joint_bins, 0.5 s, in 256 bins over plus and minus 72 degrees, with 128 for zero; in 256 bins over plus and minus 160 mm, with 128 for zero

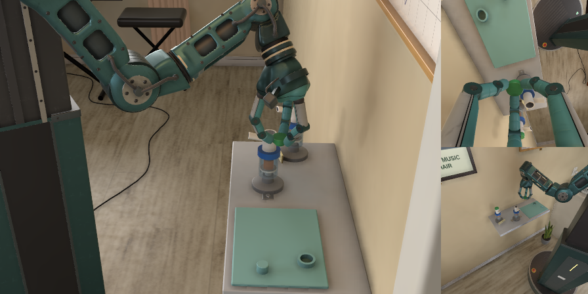R joints -87 25 94 -37 -102 -119, 165 441 174, -4 2 -100, -97 -22 3, 24, tips 0 -20 151, 18 10 151, -17 10 151. Torso joints 823. Base. Camera 979 -113 702, -77 40 -49, 46 89 -1

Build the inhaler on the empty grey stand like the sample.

113 130 125 133 140 112 15 128 128 128 128 128 128 128 128 128 128 128 128 128
